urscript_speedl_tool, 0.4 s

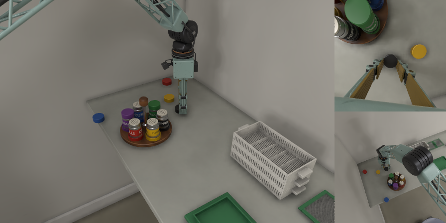R 50 665 1010, 0 100 0, -2 0 100, 49. Camera 694, -2 57 82, 100 3 0

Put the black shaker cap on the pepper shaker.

speedl(in_tool([0.004, -0.005, -0.090, 0.00, 0.00, 0.01]), a=5)
rq_move(198)
